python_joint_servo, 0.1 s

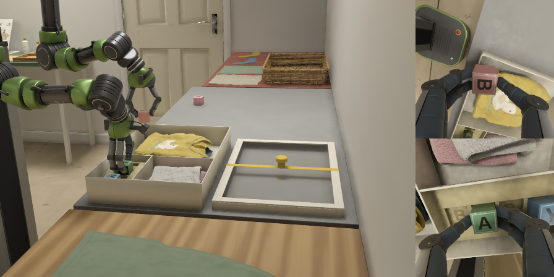R joints 6 2 92 40 -97 89, 472 -189 60, -1 0 -100, -1 -100 0, 36, tips 0 -27 145, 12 25 146, -12 26 147. L joints -24 -12 117 -26 -75 -139, 423 119 127, 0 0 -100, 96 30 0, 33, tips 0 25 145, 12 -25 147, -12 -25 146. Torso joints 729. Base. Camera 1002 -1363 560, -22 92 -32, 97 23 -3
right.servo_j([0.098, 0.029, 1.613, 0.700, -1.684, 1.552])
right.gripper.move(0.036)
right.move_thumb(0.000, -0.027, 0.145)
right.move_index(0.012, 0.025, 0.146)
right.move_middle(-0.012, 0.026, 0.147)
left.servo_j([-0.418, -0.207, 2.049, -0.451, -1.303, -2.422])
left.gripper.move(0.033)
left.move_thumb(0.000, 0.025, 0.145)
left.move_index(0.012, -0.025, 0.147)
left.move_middle(-0.012, -0.025, 0.146)
torso.move(0.729)
base.move(0.000, 0.000, 0.000)

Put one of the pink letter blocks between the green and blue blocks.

right.servo_j([0.098, 0.029, 1.612, 0.701, -1.684, 1.551])
right.gripper.move(0.039)
right.move_thumb(0.000, -0.028, 0.145)
right.move_index(0.012, 0.028, 0.146)
right.move_middle(-0.012, 0.029, 0.147)
left.servo_j([-0.418, -0.208, 2.049, -0.451, -1.303, -2.423])
left.gripper.move(0.018)
left.move_thumb(0.000, 0.014, 0.142)
left.move_index(0.012, -0.013, 0.144)
left.move_middle(-0.012, -0.014, 0.143)
